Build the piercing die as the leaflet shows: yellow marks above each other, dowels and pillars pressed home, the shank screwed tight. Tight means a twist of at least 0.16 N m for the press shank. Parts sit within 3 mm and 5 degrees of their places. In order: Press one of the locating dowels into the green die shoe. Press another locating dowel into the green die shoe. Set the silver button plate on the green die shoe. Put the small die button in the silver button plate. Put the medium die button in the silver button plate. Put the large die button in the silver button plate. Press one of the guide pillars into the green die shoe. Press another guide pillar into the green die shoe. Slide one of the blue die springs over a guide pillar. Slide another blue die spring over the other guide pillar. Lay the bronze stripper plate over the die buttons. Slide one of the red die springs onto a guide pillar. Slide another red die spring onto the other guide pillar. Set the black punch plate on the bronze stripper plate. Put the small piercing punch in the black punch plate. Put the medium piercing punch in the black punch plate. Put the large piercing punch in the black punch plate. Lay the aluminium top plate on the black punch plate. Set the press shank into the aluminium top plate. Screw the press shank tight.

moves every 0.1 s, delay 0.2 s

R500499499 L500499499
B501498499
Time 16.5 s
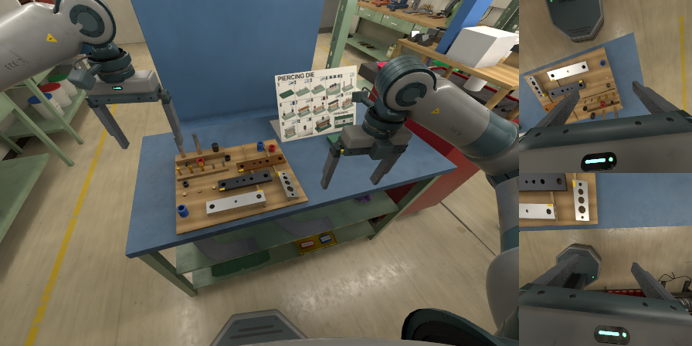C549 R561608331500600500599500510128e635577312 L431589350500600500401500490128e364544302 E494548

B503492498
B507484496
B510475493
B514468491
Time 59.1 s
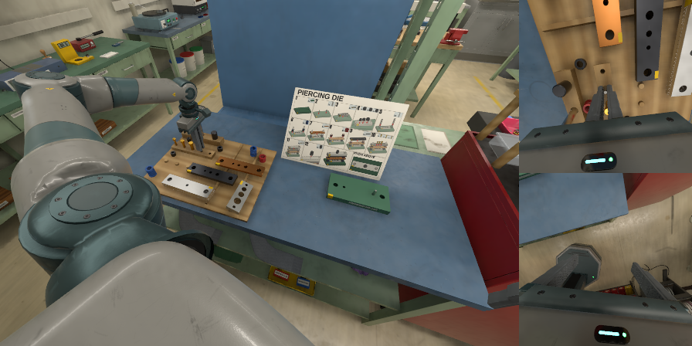C549 R617608252500600500574500433128e652577184 L436650417500600500466500406009e387557351 E542548

L535464487500500500500
L552475481
Re500501501 L564485477e522499519
L572493475
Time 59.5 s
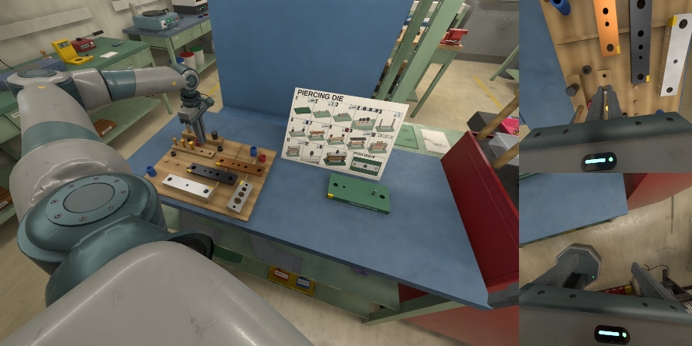C549 R617608252500600500574500433128e652577184 L444639414500600500466500406009e387557352 E542548

L575497474
L576499473
L576501472
L576500472
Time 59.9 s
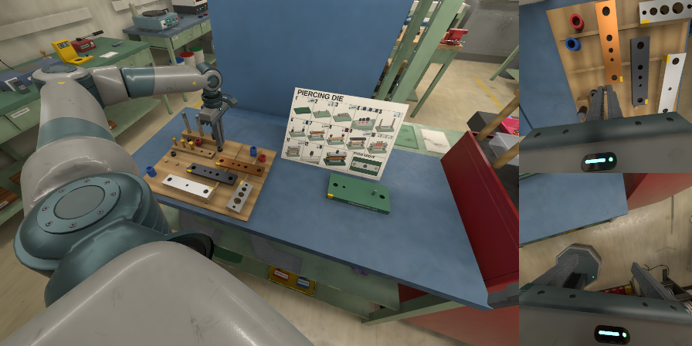C549 R617608252500600500574500433128e652577184 L466637406499600500466500406009e397557359 E542548

L576501472
L576501473e554503528
L576501473e559503527
L576501473e561501525
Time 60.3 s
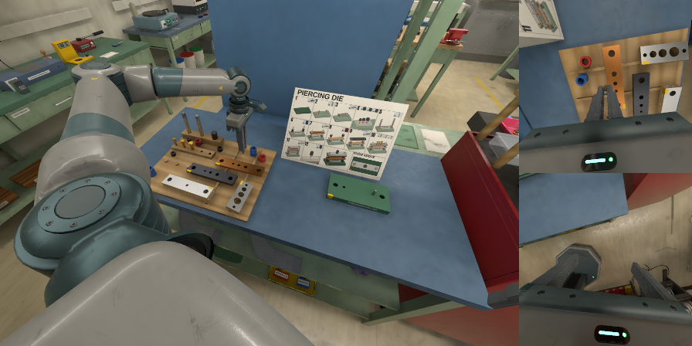C549 R617608252500600500574500433128e652577184 L490638398499600500466500406009e411558368 E542548

L576501473
L576500473
L575500473
L575501473
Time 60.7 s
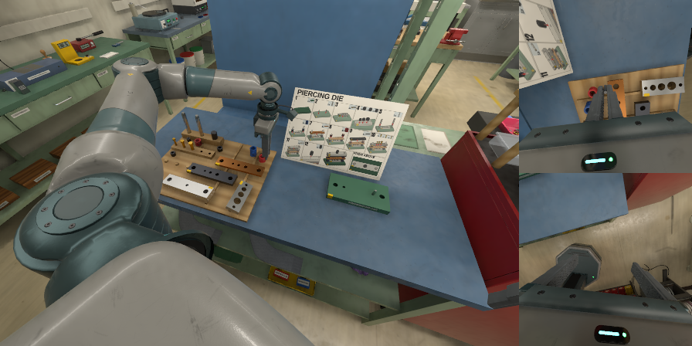C549 R617608252500600500574500433128e652577184 L513639390499600500466500406009e430559375 E542548

L575501473
L576501473e575503506
L576501473
L576501473
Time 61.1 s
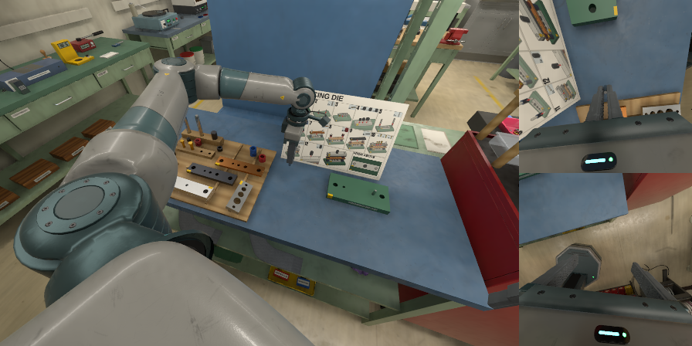C549 R617608252500600500574500433128e652577184 L536639382499600500466499406009e452561379 E542548

L576500473
L574501473
L571501474
L563504477
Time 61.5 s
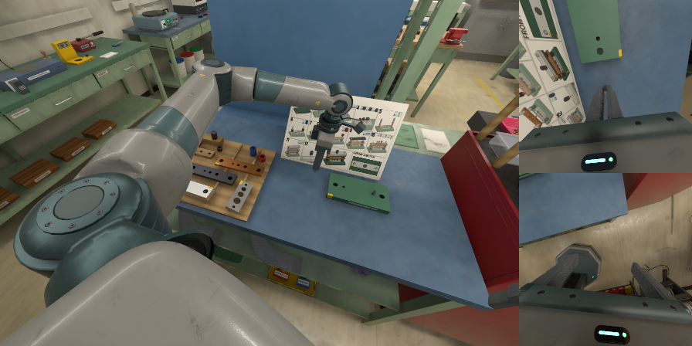C549 R617608252500600500574500433128e651577184 L560640374499600499466499406009e475562378 E542548

L554508481
L541515485
L530520489
L518521493
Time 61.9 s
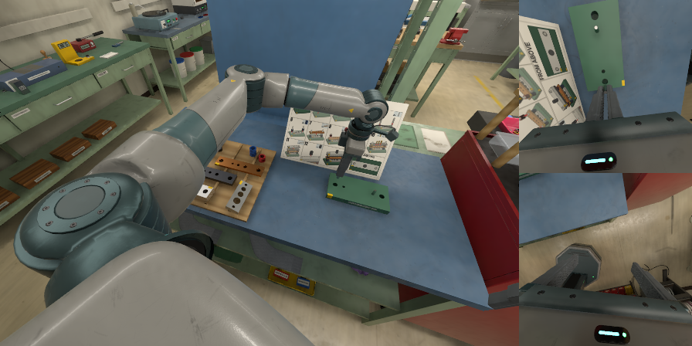C549 R617608252500600500574500433128e651577184 L578642368499600500466499406009e493564373 E542548

L509517497
L503511499
hold
hold
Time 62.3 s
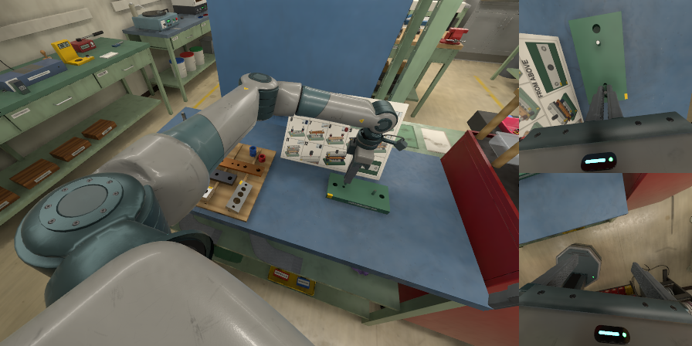C549 R617608252500600500574500433128e651577184 L583648366500600500466500406009e498567371 E542548

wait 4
L498499500
L497499500
hold
hold
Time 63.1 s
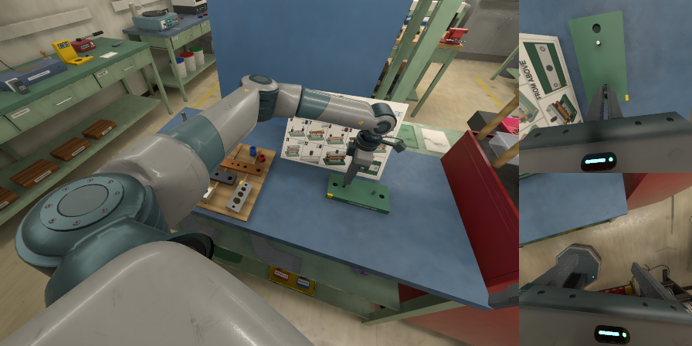C549 R617608252500600500574500433128e651577184 L583649366500600500466500406009e498568371 E542548

hold
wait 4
L499502500
L499506500
L499508500
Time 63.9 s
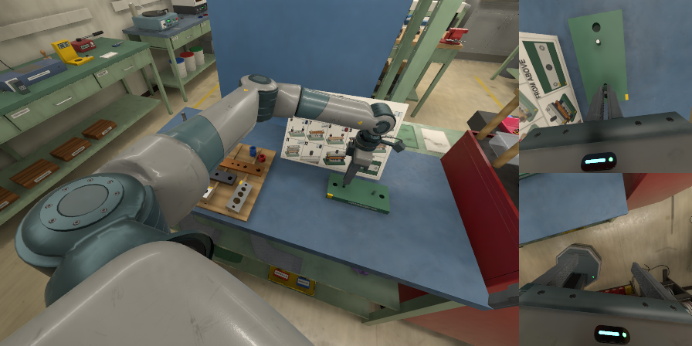C549 R617608252500600500574500433128e651577184 L582649366500600500466500406009e498568371 E542548

L499509500
hold
hold
hold
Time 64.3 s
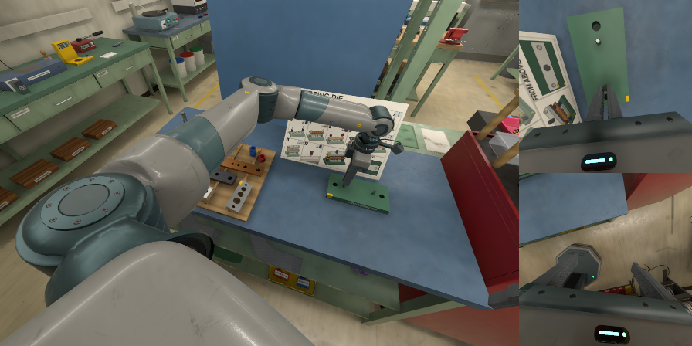C549 R617608252500600500574500433128e651577184 L582652366500600500466500406009e498569370 E542548

hold
L499503500
L499506500
L499509500
L499511500
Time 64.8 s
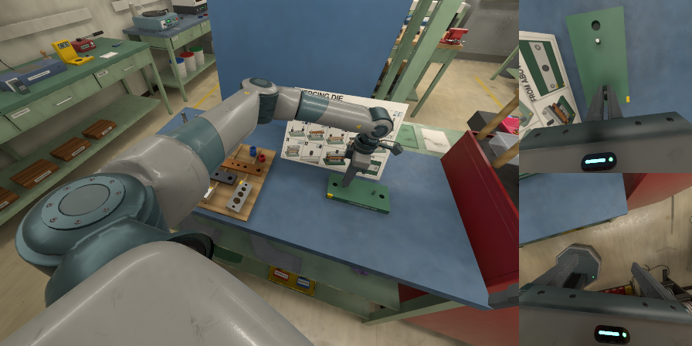C549 R617608252500600500574500433128e651577184 L582652366500600500466500406009e498570370 E542548

L499512500
L499511500
L499510500
hold
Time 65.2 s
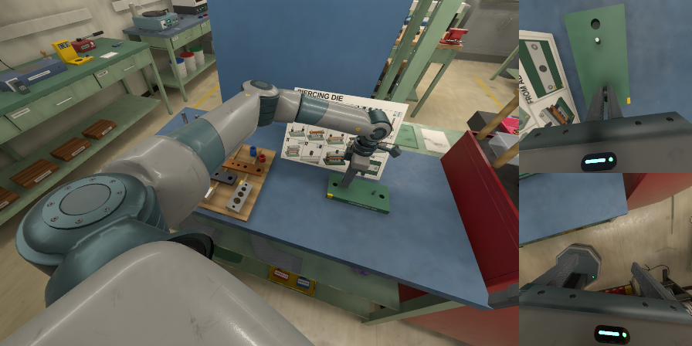C549 R617608252500600500574500433128e652577184 L583655367500600500466500406009e499571370 E542548

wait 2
L499503500
L499500500
L499498500
L499497500
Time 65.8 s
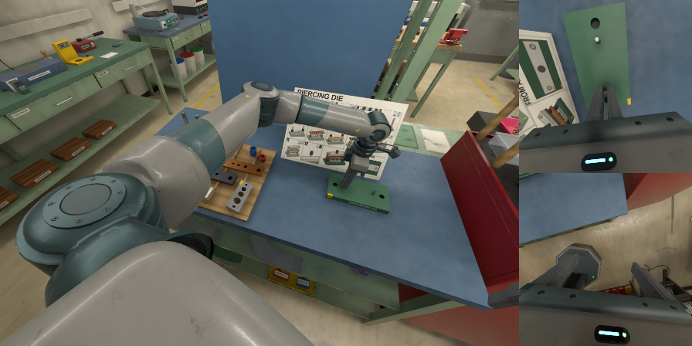C549 R617608252500600500574500433128e652577184 L583655367500600500466500406009e499572370 E542548

hold
hold
L499497500501500499540
L499497500501500499540
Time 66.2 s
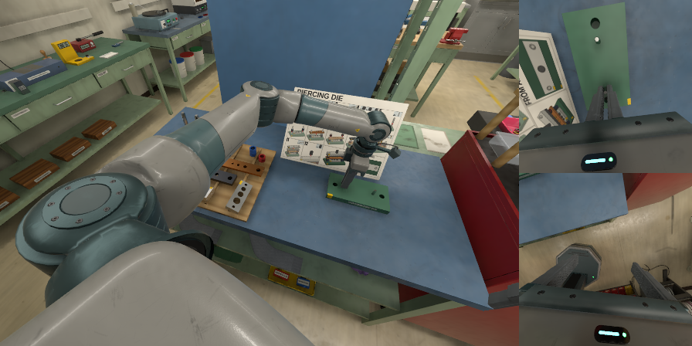C549 R617608252500600500574500433128e651577184 L582655366500600500466500406009e498571370 E542548

L498498499500500500540
L498499499
hold
hold
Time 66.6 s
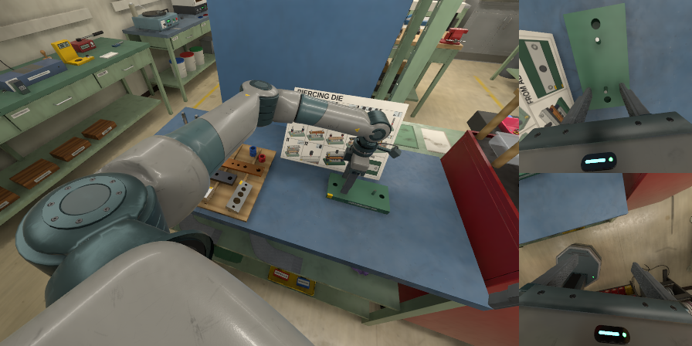C549 R617608252500600500574500433128e651577184 L582654366500600500466500406066e498571370 E542548

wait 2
L499493500
L498485500500501500500
L495473499500503500500
L489464498501507501500
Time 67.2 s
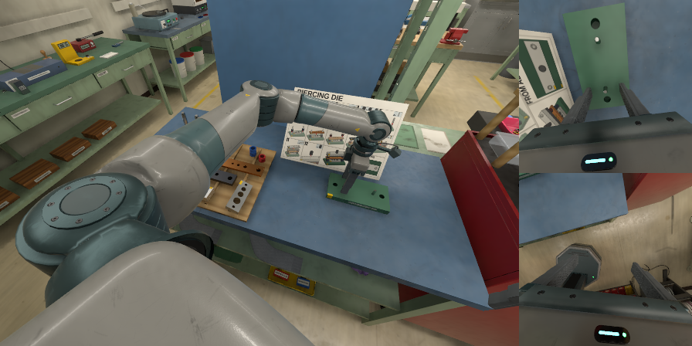C549 R617608252500600500574500433128e651577184 L582654366500600500466500406066e498570370 E542548

L477463497501513502500e483475509
L465467495501519503500
L453477493500523504500
L447485492500525505500
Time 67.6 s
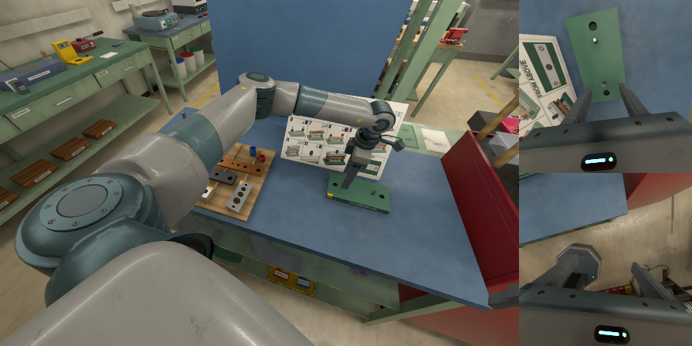C549 R617608252500600500574500433128e651577184 L579644366499600501458500409066e494563373 E542548

L443492492500525505500
L442496492500526506500
L442497492499526506500
L442497491499526506500
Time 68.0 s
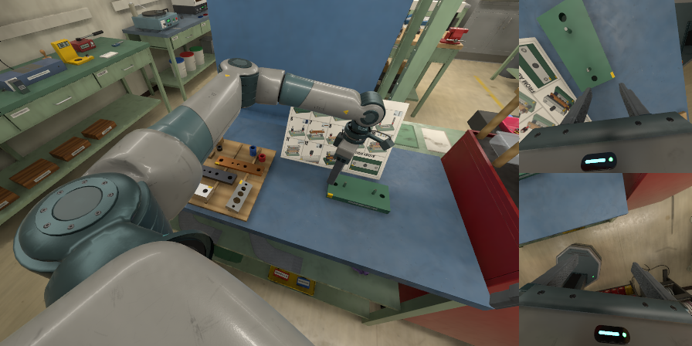C549 R617607252500600500574500433128e652576184 L563639364495600503436499423066e482559377 E542548

L442497491498526506500
L442498491498526506500
L442498491498526506500
L442498492498525506500
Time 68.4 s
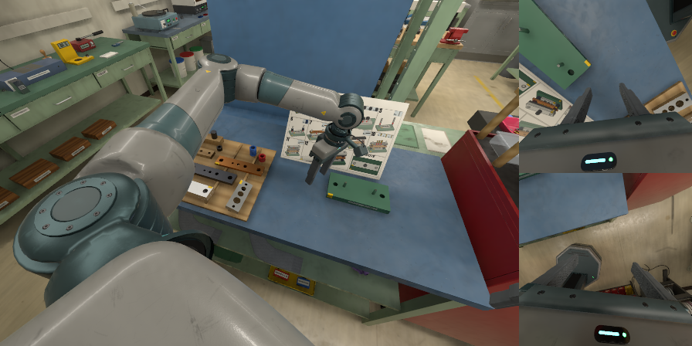C549 R617607252500600500574500433128e652576184 L546638361490599504417494444066e469558379 E542548

L443497491497525506500e460493501
L443497491497525506500
L443497491497525507500
L443498491497526507500
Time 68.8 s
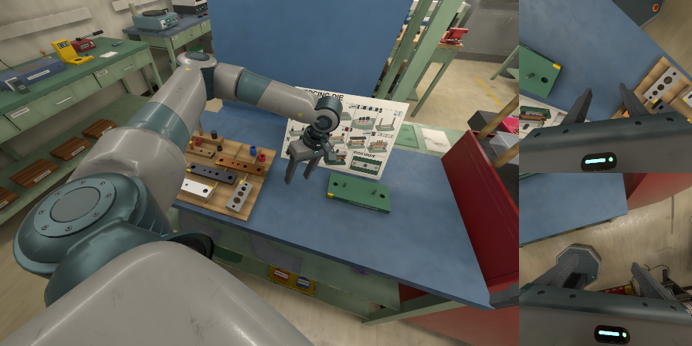C549 R617608252500600500574500433128e652576184 L529638359486599506406488469066e456557379 E542548

L443498491496526507500
L443498491496525507500
L443497491496525507500
L443498491496525507500
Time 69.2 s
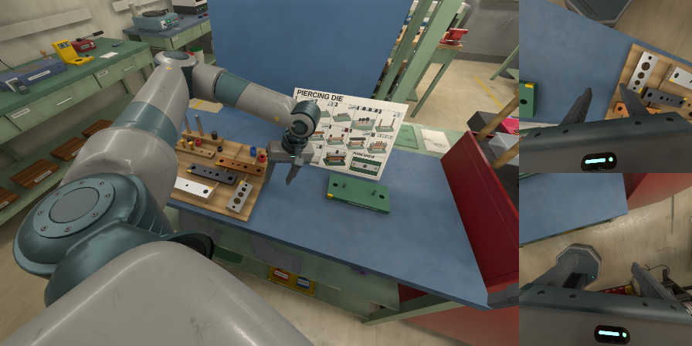C549 R617608252500600500574500433128e652577184 L511638357481598507402481496066e443556378 E542548

L446501491496524506500
L451506492496522506500
L460513494496517505500
L471518495497512504500
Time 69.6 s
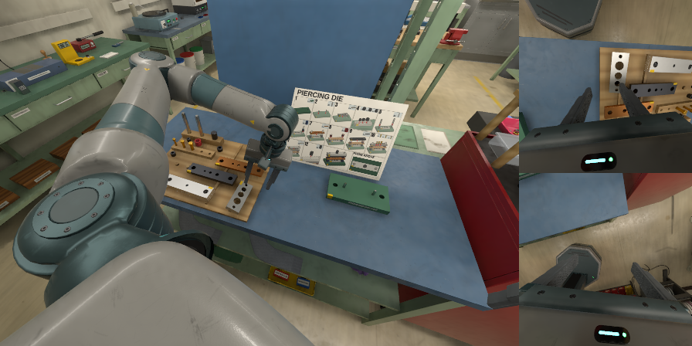C549 R617608252500600500574500433128e652577184 L494638354477597509406475523066e429557375 E542548

L482519497498507503500e492506497
L490516497e499505499
L496510498e502501501
Le502501501
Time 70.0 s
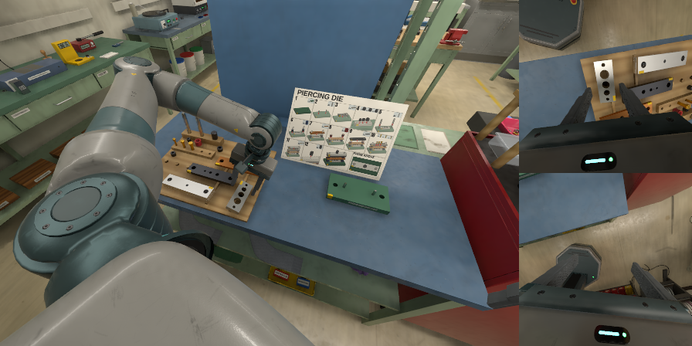C549 R617609252500600500574500433128e652577184 L486644353474596509411473536066e425559374 E542548

hold
hold
hold
hold
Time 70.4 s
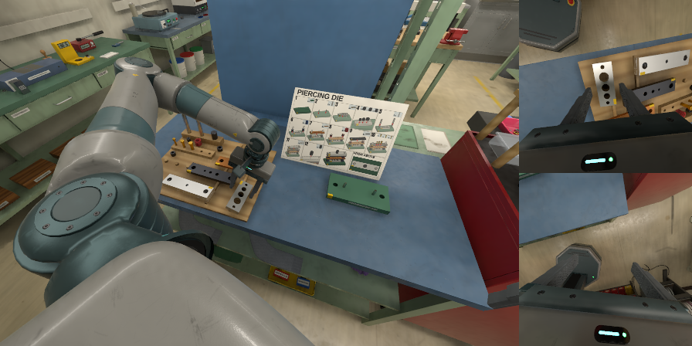C549 R617608252500600500574500433128e652577184 L485645353474596509411472537066e425559374 E542548

hold
hold
hold
L501499499
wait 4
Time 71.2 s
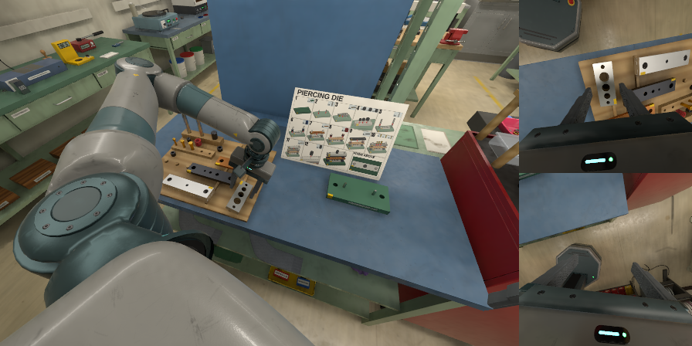C549 R617608252500600500574500433128e652577184 L485645353474596509411472537066e425559374 E542548

L499500499
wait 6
L498505501
L496512502
L494522503
L492528503
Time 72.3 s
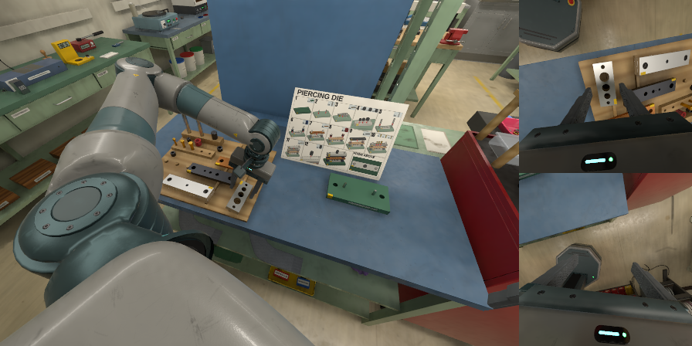C549 R617608252500600500574500433128e652577184 L485646353474596509411472536066e425560374 E542548

L492527503
L493521502
hold
L497506500
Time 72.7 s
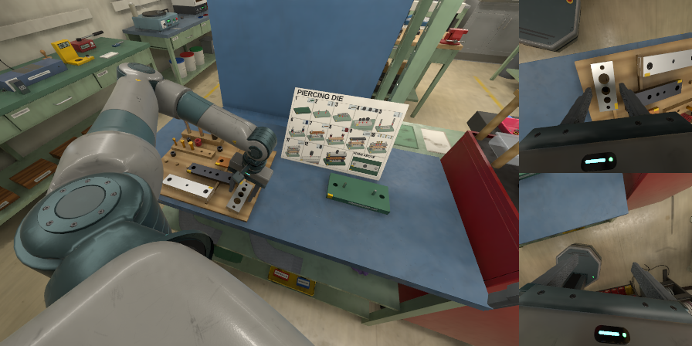C549 R617608252500600500574500433128e652577184 L483654354473596509411472536066e424563373 E542548

L499502499
hold
hold
hold
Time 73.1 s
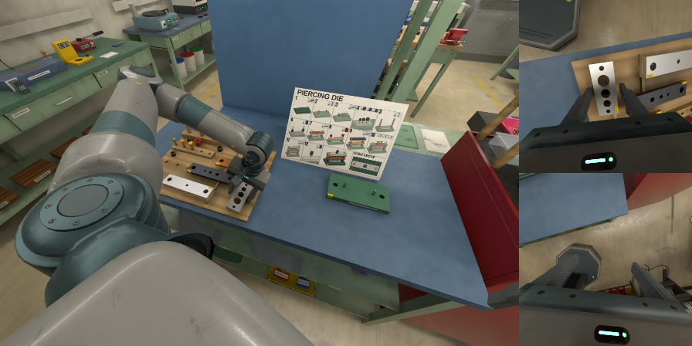C549 R617608252500600500574500433128e652577184 L482656355473596509411472536066e423564373 E542548

L500499499501501500460
L500499499501501500460
L499499499500500500460
L499499499500500500490
L499499499500500500490
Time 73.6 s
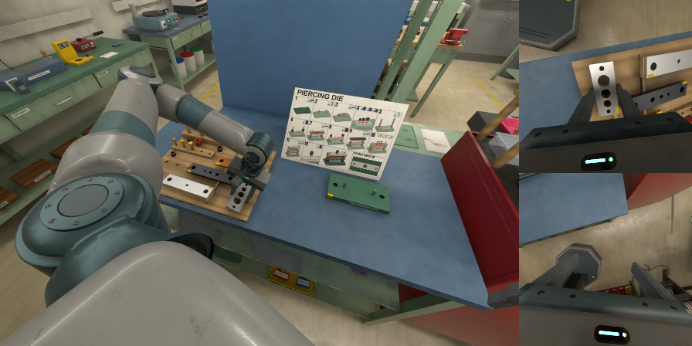C549 R617608252500600500574500433128e652577184 L482656355473596510411472537050e424564373 E542548

L499499499500500500490
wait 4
L500493499
L501485500500499500500
L509474500501495499500
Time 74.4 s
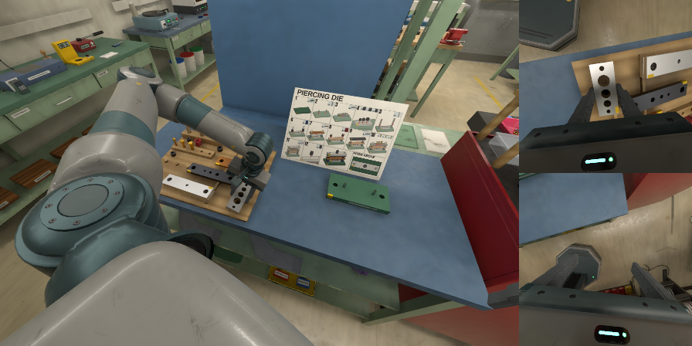C549 R617608252500600500574500433128e652577184 L482656354474596509411472537050e423564373 E542548

L519466500503490498500
L534464501504485496500
L548469502505480495500e539489512
L557478503504477494500e546491513
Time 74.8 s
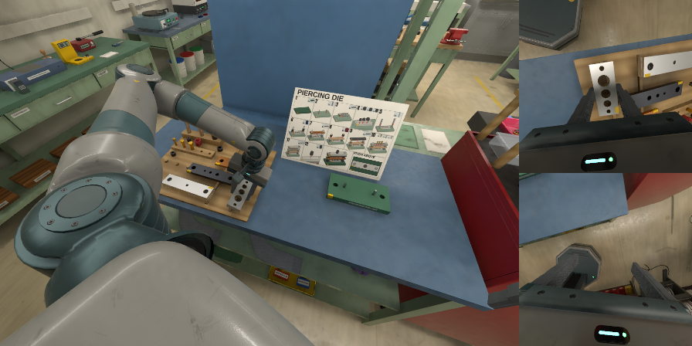C549 R617608252500600500574500433128e652577184 L485650355475596509409473531050e426561374 E542548

L562486504504476494500e553496512
L563491503504476494500e552498511
L564492503504475494500e555501508
L564493503505475493500e553501506
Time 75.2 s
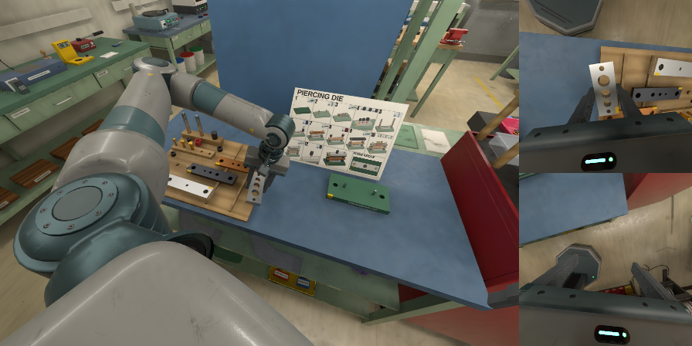C549 R617608252500600500574500433128e652577184 L502644356478597507403478507050e440560377 E542548

L565492503504475493500e552500504
L564494503504475493500
L564493503503475494500
L564493503503475494500
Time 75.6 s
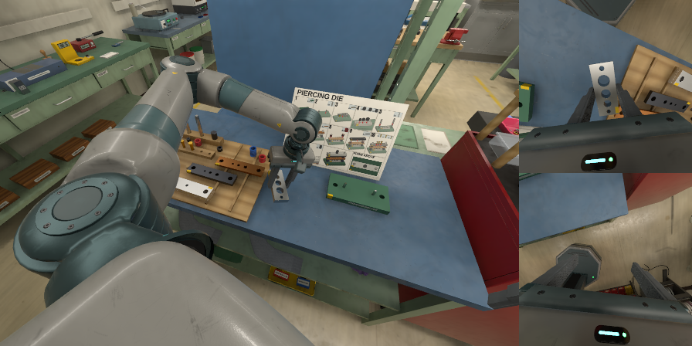C549 R617608252500600500574500433128e652577184 L524642357483598506404485477050e456560379 E542548

L564493503502475494500
L564494503502475494500
L564494503502475494500
L564494504502474494500
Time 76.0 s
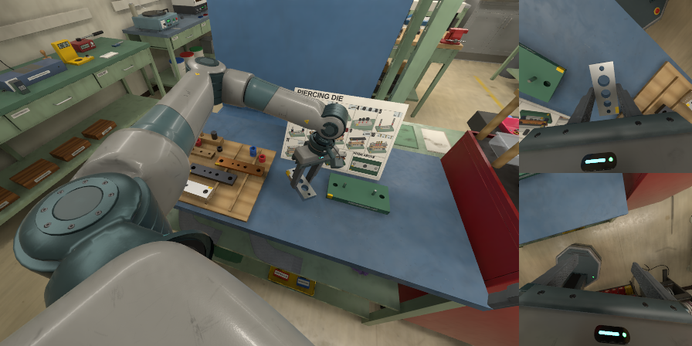C549 R617608252500600500574500433128e651577184 L541642358487599504412490454050e471561378 E542548

L564493504502474494500
L564493504501474494500
L563493504501475495500
L563493504501475495500
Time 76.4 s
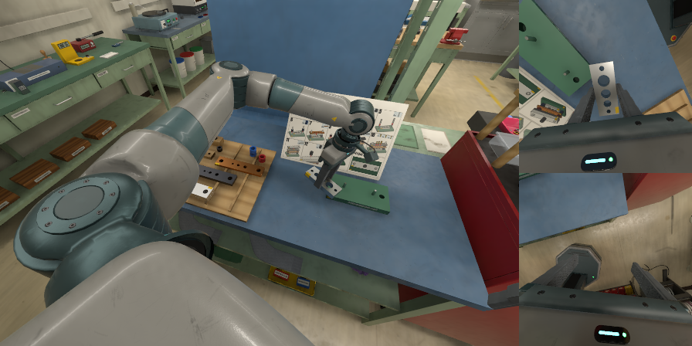C549 R617608252500600500574500433128e651577184 L561641359492600502427496431050e486562375 E542548

L562494504501475495500e550501481
L557497503500477495500e545501481
L550502503500480495500
L539509503500484496500
